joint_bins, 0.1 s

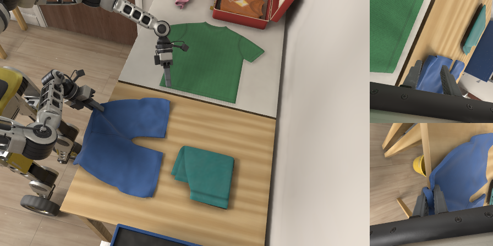R joints 62 -8 -115 97 23 -87 21, 326 118 815, 60 11 -79, 78 13 61, 9. L joints 55 49 -67 60 120 -56 8, 565 280 871, 30 -65 -69, 21 -66 72, 39. Torso joints 454. Base. Camera 729 -440 1836, -5 50 -86, 97 23 8

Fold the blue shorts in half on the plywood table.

128 128 128 128 128 128 128 10 128 129 128 130 128 130 130 90 128 128 128 127
